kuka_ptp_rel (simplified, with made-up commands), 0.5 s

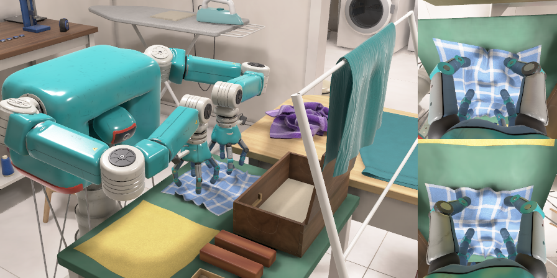R joints 84 16 -64 98 81 -101 -35, 364 31 41, -1 -1 -100, -66 75 0, 77, tips 0 -45 123, 45 0 123, 0 45 123, -46 0 123. L joints 71 50 -57 122 -95 100 125, 380 164 40, -2 0 -100, 74 67 -1, 77, tips 0 45 123, 46 0 123, 0 -45 123, -46 0 123. Torso joints 313. Base. Camera 1025 -934 737, -48 76 -44, 85 53 -1

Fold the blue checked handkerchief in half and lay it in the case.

R: PTP_REL {A1 -0.75, A2 -0.26, A3 -0.79, A4 -0.14, A5 -0.91, A6 0.67, A7 -0.12}
R: GRIP(76.3)
L: PTP_REL {A1 -0.83, A2 -0.30, A3 -0.64, A4 -0.07, A5 -1.24, A6 -0.55, A7 -0.15}
L: GRIP(76.4)
